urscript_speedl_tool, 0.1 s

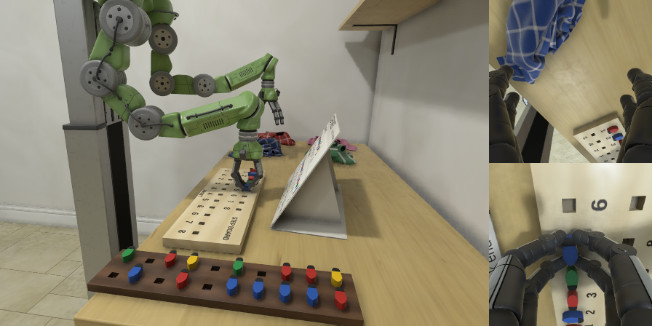R 13 335 934, -1 100 0, -99 0 17, 5, tips 19 -11 147, 18 10 147, -18 11 146, -18 -11 147. L 107 191 1432, 0 100 0, 73 0 -68, 126, tips 18 74 147, 18 -74 147, -18 -74 147, -18 74 147. Base. Camera 379, 0 27 96, 100 -1 0

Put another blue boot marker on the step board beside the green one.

speedl(in_tool([-0.002, 0.004, 0.016, 0.00, 0.00, 0.00]), a=5) # right
rq_move(255) # right
set_thumb([0.000, 0.000, 0.000]) # right
set_index([0.000, 0.000, 0.000]) # right
set_middle([0.000, 0.000, 0.000]) # right
set_ring([0.000, 0.000, 0.000]) # right
speedl(in_tool([0.000, 0.000, 0.000, 0.00, 0.00, 0.00]), a=5) # left
rq_move(0) # left
set_thumb([0.000, 0.000, 0.000]) # left
set_index([0.000, 0.000, 0.000]) # left
set_middle([0.000, 0.000, 0.000]) # left
set_ring([0.000, 0.000, 0.000]) # left
set_base([0.000, 0.000, 0.00])
